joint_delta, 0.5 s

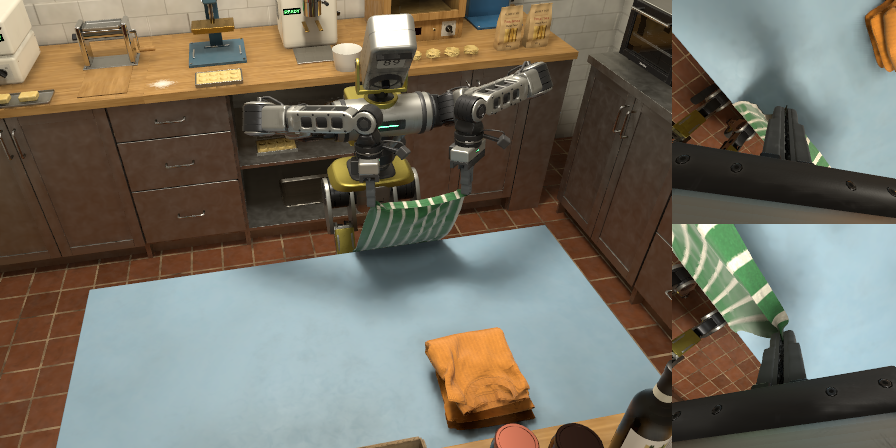R joints 125 33 -100 96 -70 91 -14, 452 -124 1088, 19 1 -98, 95 -26 19, 3. L joints 131 32 -107 96 -65 87 106, 451 124 1088, 19 0 -98, 71 -69 14, 2. Torso joints 348. Base. Camera 1584 -397 1932, -78 12 -62, 18 98 -2

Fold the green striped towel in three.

R448480478453446456468502 L448479478457447452476501
